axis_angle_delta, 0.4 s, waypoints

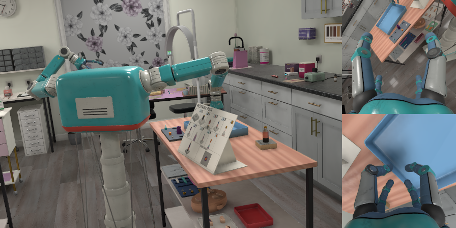R 359 -529 106, 1 0 -100, 60 -80 1, 40, tips 0 -27 123, 26 0 123, 0 27 123, -27 0 123. L 389 222 433, 9 -76 -64, -96 -23 14, 126, tips 0 73 123, 73 0 123, 0 -73 123, -73 0 123. Base. Camera -1762 -783 658, 95 24 -22, 22 -97 -9

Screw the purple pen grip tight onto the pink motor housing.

right position: 4.6 11.9 -1.3; rotation: 0.01 -0.01 1.00 25.9; gripper: 4.0; thumb: 0.0 0.0 0.0; index: 0.0 0.0 0.0; middle: 0.0 0.0 0.0; ring: -0.1 0.0 0.0
left position: 0.0 0.0 0.0
base: 0.0 0.0 0.0
